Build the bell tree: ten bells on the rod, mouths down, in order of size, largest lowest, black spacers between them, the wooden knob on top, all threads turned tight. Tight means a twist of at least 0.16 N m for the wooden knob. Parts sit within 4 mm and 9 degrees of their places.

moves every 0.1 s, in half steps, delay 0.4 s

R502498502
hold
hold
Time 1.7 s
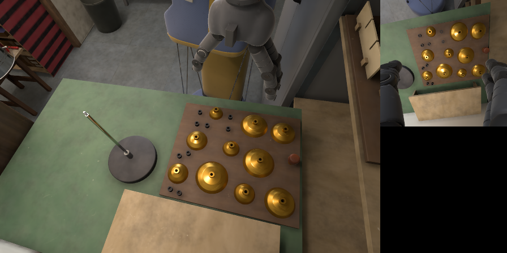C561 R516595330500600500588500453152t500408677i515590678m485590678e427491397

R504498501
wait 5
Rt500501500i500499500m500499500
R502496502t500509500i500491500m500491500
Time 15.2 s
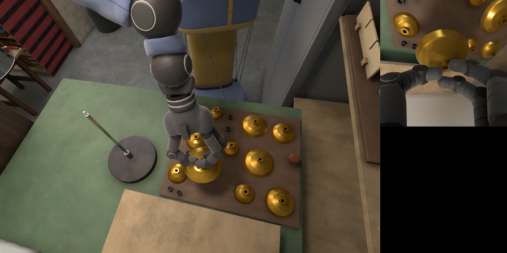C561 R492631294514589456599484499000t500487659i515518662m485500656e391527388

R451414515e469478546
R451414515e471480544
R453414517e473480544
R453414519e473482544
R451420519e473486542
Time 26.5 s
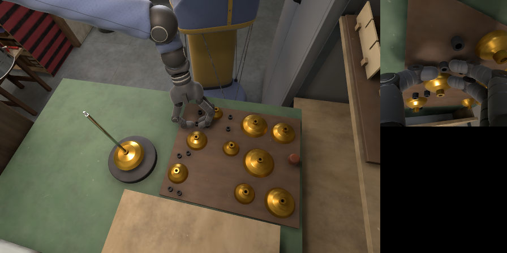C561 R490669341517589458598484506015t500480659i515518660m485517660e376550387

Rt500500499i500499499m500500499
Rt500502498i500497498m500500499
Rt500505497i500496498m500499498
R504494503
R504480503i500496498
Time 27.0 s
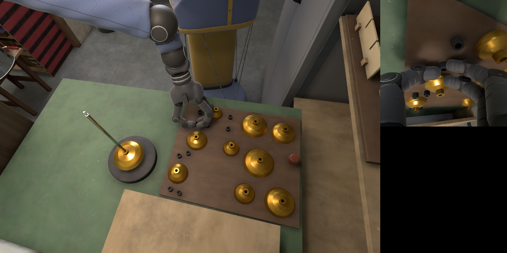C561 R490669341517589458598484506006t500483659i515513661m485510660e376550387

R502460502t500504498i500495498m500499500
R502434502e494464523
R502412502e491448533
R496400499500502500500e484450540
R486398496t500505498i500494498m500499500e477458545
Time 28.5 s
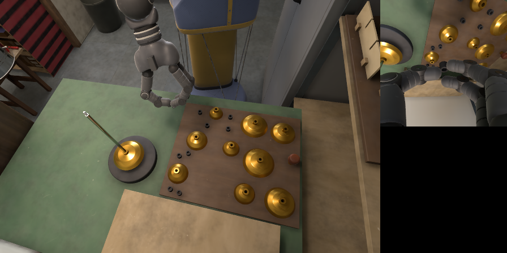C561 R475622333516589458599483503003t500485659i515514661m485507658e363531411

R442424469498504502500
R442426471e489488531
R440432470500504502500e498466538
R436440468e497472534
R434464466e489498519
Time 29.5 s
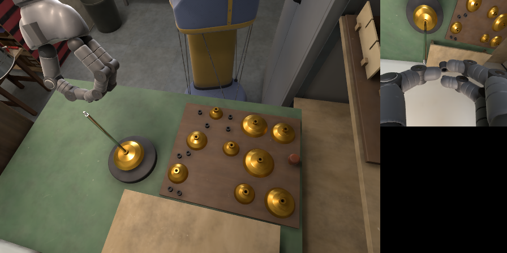C561 R439586314514589457599483499003t500484659i515514661m485506658e354524430

R506496503500502500500
hold
R502498502
hold
R501498504
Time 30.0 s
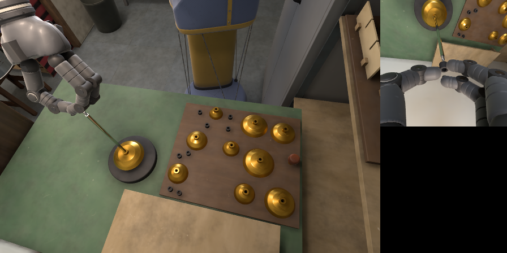C561 R432589310514589456599484498003t500484659i515514661m485506658e352527431

R504502503
R504508503
R504516503
R502520502
R502518502
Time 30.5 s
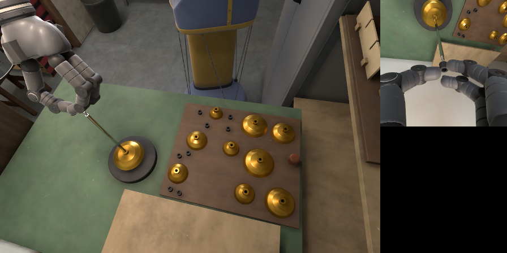C561 R432589310514589456599484497003t500484659i515514661m485506658e352527430

R504514503
R504506503
Rt500504499i500491495
hold
hold
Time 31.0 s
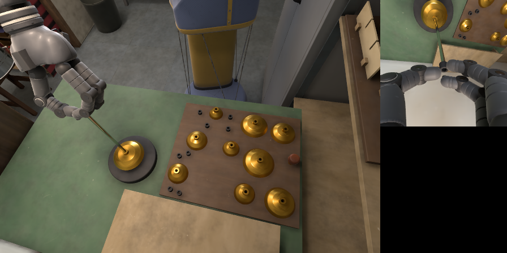C561 R432594310513589456599484497003t500484659i515514661m485506658e351529430

R502520502e492512501
R502546502e488522498
R502568502e485534494
R502580500e483540491
R502584500e483542491
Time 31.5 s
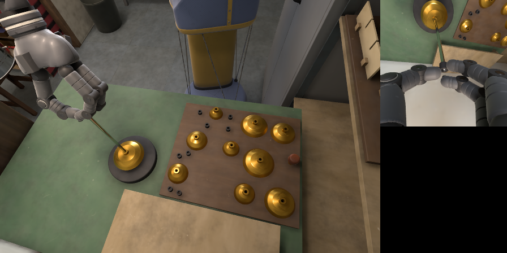C561 R432595310514589457599484497003t500485659i515514661m485506658e350530429

R502584502e483544491
R502584502e485544490
R502582500e487542490
R502586500e487542490
R500584502
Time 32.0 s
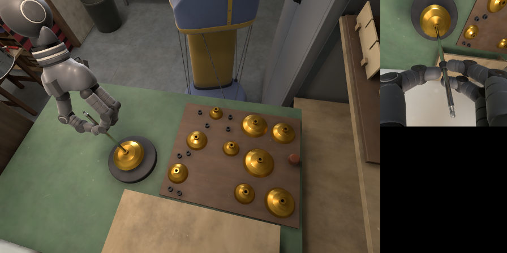C561 R432614310513589457599484497003t500485659i515514661m485506658e348537427

R502578500e484560487
R502570500e484564487
R500550500
R502528500t500503499i500493497
R502512502t500501500i500497499
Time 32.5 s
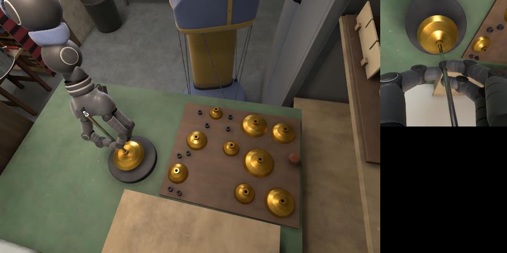C561 R432639310513589457599484497003t500485659i515514661m485506658e345547424

Rt500499500i500501500m500501500
Rt500497500i500502500m500503500
R502498500t500496500i500504500m500504500
Rt500495500i500505500m500505500
Rt500492499i500510499m500514501
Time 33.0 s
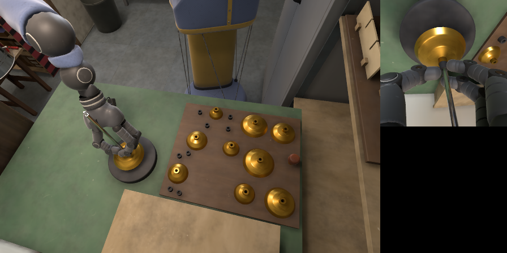C561 R432651310513589457599484497003t500484659i515514661m485506658e343556421

Rt500495499i500506499
Rm500510501
hold
Ri500499500m500502501
hold
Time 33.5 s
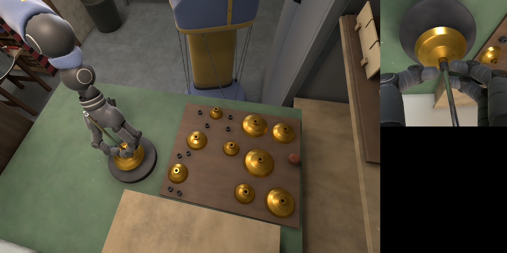C561 R432651310514589457599484497016t500478659i515520661m485513658e343556421

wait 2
R502492527
R504488555
R502486577e471510546
R500486589e467512554
R501492595e467518556
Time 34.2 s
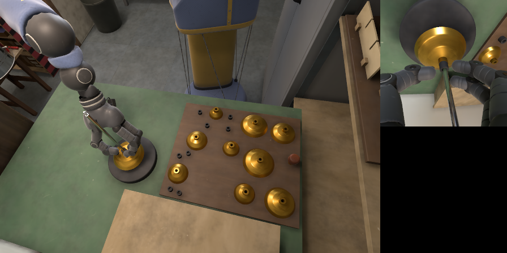C561 R432651310514589457599484497025t500475658i515523660m485523660e343556421

R508496592e472520548
R528498567502498502500e489504519
R551500534e511488479
R575500501e537468443
R592498480e555458419
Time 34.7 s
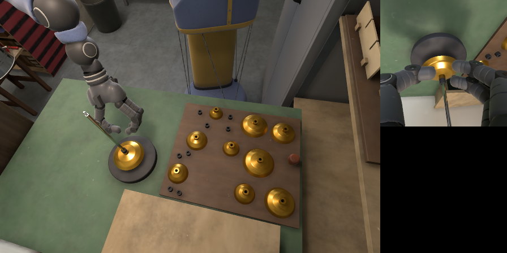C561 R432649331514589456599484497025t500475658i515523660m485523660e336559434

R598496469e564462413
R598496467e567464417
R594498468e568468424
R594496466e572474424
R594496466e572480428
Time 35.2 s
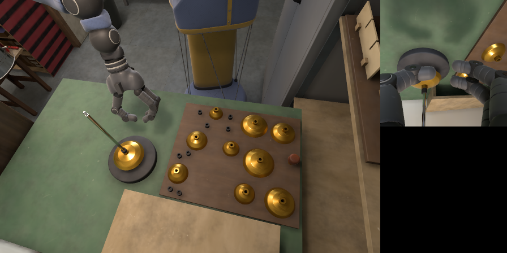C561 R447649338513589456599485498025t500475658i515523660m485523660e343552424

R596498466e575482431
R596496466e577486435
R596498466e576490439
R596496466e578492443
R596496466498498500500e581496446
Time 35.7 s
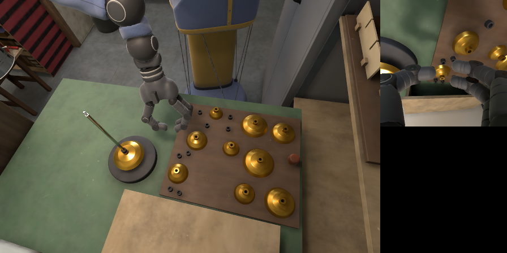C561 R473649327513589457599485498025t500475658i515523660m485523660e366542401

R596498466e583500448
R596498466e584498452
R594496466e583500458
R596496466e585504461
R594500468e585508463
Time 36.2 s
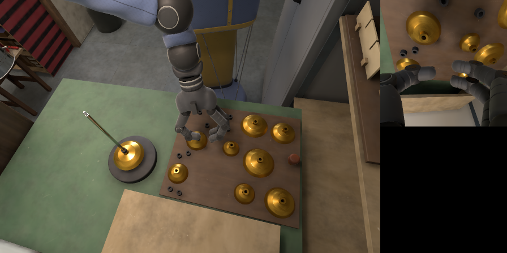C561 R500649317513589457599485498025t500475658i515523660m485523660e391537383

R590504467e582512464
R575520473e568522468
R555534482e549530473
R530542492e525534480
R512542498e511534483
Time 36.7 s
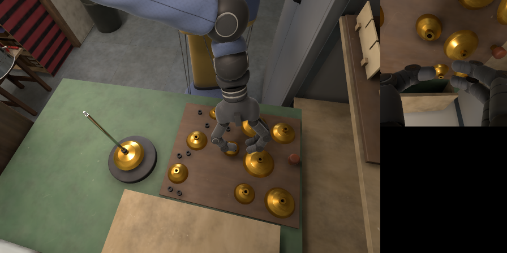C561 R526649307513589457599485499025t500475658i515523660m485523660e416536371

R504524501e502522490
R502506502
hold
hold
hold
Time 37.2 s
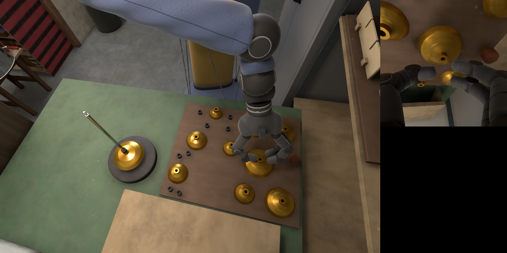C561 R538659302513589456599485499025t500475658i515523660m485523660e429542364

R502504502
R502508502
R502510502
R502510502
R502510502
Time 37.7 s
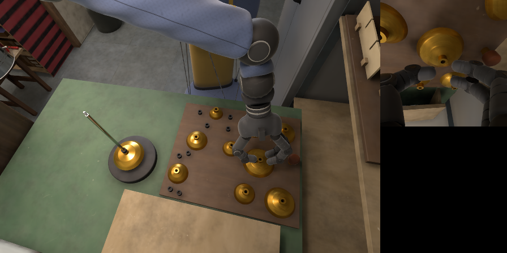C561 R538660302513589456599485499025t500475658i515523660m485523660e430543364

R502506500
R502502502
hold
Rt500504500i500496500m500496500
Rt500505500i500495500m500495500
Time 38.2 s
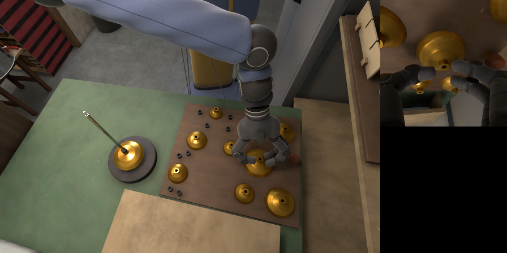C561 R538664302513589456599485499025t500475658i515523660m485523660e430545363

Rt500505500i500495500m500495500
Rt500503500i500495500m500495500
Rt500503500i500495500m500495500
Rt500503500i500501500m500495500
Rt500503500i500502500m500495500
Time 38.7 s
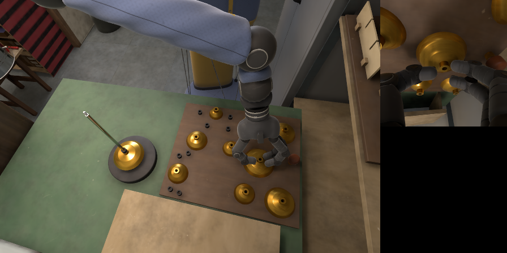C561 R538664302513589456599485499019t500478658i515520660m485520660e430545363

Rt500499500m500495500
Rm500495500
Rt500500499i500499500m500500499
Rt500506498i500495498m500498498
Rt500510495i500492496m500495496
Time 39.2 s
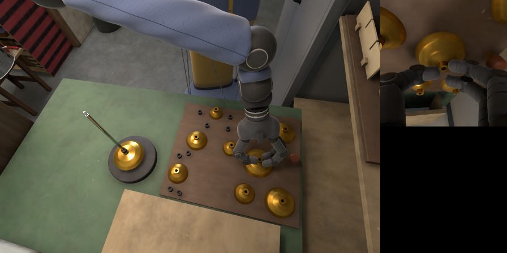C561 R538664302513589456599485499010t500483659i515517660m485513660e430545363

Rt500500501i500499500m500500501
Rt500503498i500496498m500499500
Rt500507496i500492497m500496499
hold
R502494500t500508496i500492497
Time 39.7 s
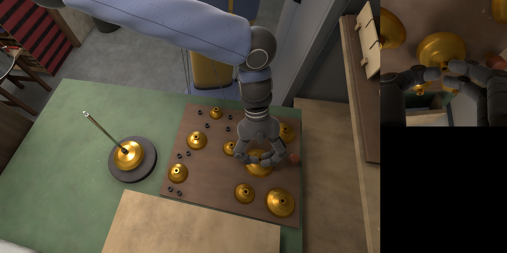C561 R538664302513589456599485499005t500485658i515517660m485508658e430545363

R502478502i500491497m500497499
R502456502t500508496i500490496e495480509
R504428503t500509495i500489495m500498499e493462517
R503406505i500488494m500498499e492450523
R499394504502500500500t500510493i500487494m500498499e490446527
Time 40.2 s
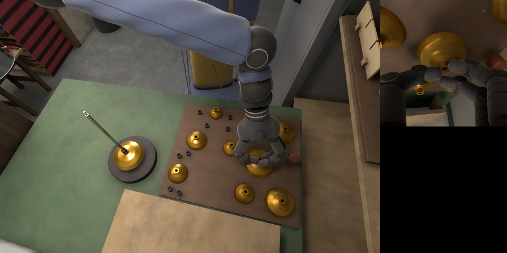C561 R538664302513589456599485499002t500486658i515517660m485503657e430545363

R495392503t500511493m500497499e486450528
R489392504t500512493i500486494m500497499e481454529
R481394503i500485493e477454531
R471396504e470456534
R461402506e462460537
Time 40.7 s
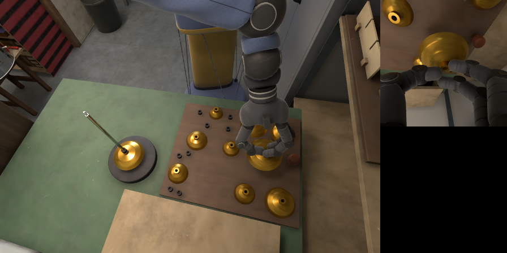C561 R538641302514589456599484499001t500486659i515517661m485501656e428533369

R450408506e453466539
R438414507e447472540
R428424507e439478541
R422432508e435484543
R414442509e431492542
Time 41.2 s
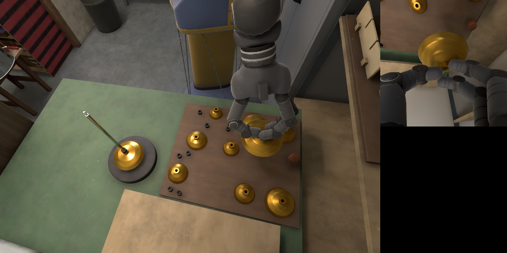C561 R529613303514589456599484499000t500487659i515518661m485500656e420520379

R410450508e427498543
R407460510e425504543
R403468509500500502500e424510545
R401472509e424514545
R401474511e426518545
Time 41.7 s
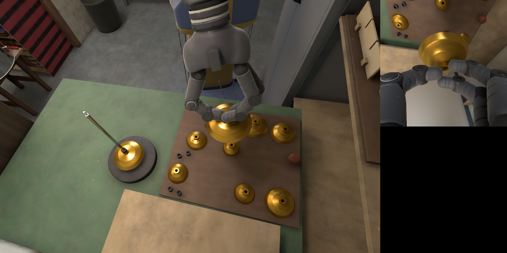C561 R507595304514589457599484499000t500487659i515518661m485500656e402513392

R401476511e430518548
R399476509e434516550
R399476509e442500564
R401476511e446498564
R401476513e445514554
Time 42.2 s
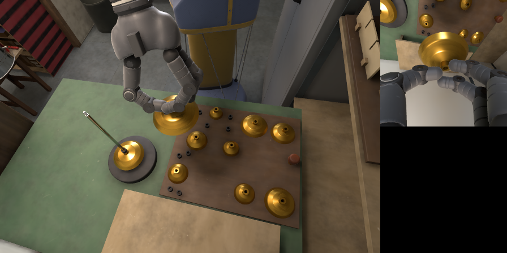C561 R479587306514589456599484499000t500487659i515518661m485500656e381515405

R399478509e444524548
R404488507e449530543
R416496509e454532535
R438504509e466528525
R461506506e475520516
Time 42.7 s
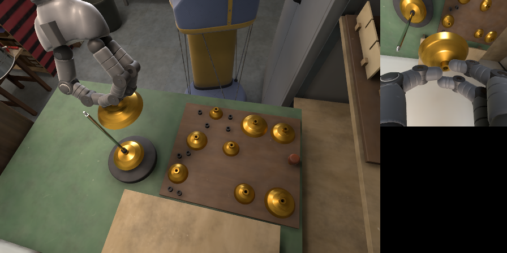C561 R450582309514589457599484499000t500487659i515518661m485500656e364517422

R483504503
hold
hold
hold
hold
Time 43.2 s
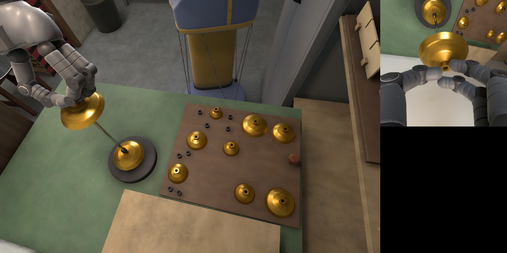C561 R432583310514589457599484499000t500487659i515518661m485500656e353524431

R501506504
R501516504
R502526502
R504532503
R503532505
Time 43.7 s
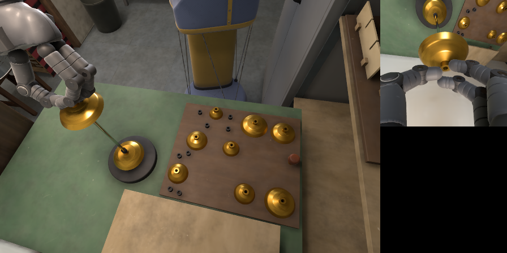C561 R431583310513589457599485499000t500487659i515518661m485500656e353524431

R501524504
R502516502e491512503
R504512503e493508503
R503506505
hold
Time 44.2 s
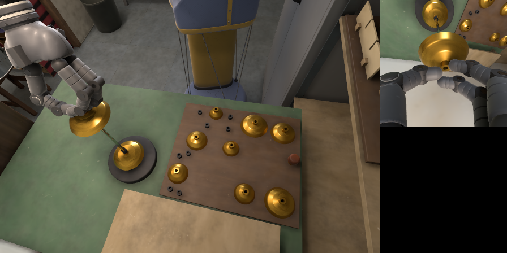C561 R431592310513589457599485499000t500487659i515518661m485500656e351528430

hold
hold
hold
hold
R504494503
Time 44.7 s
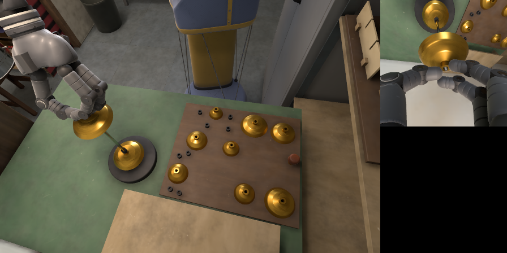C561 R431595310513589457599485499000t500487659i515518661m485500656e350529430

R504494503
hold
Rt500512493i500484492m500497499
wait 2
R504524503
R504554503
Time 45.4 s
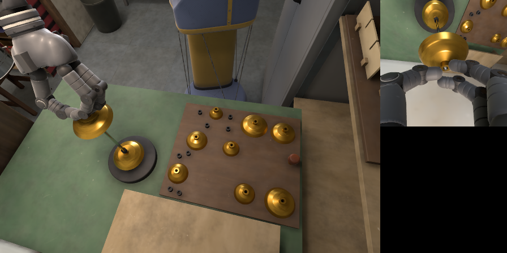C561 R431595310513589457599485499000t500487659i515518661m485500656e350529430

R502578502e483540493
R502586502e483540495
R502590502e481546491
R502592502e481548489
R502594500t500513492i500483492m500497498e486546488
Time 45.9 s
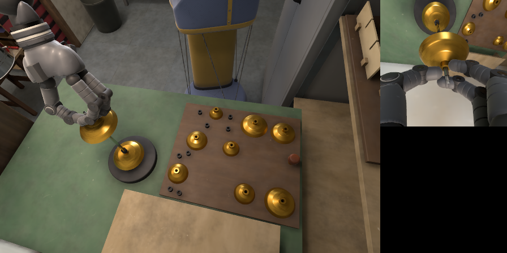C561 R431603310513589457599485499000t500487660i515517662m485500657e349532429

R502594502e487544490
R502590502e487544490
R502580500e487544490
R502558502e487546490
R502536502t500510494i500487494e487546494
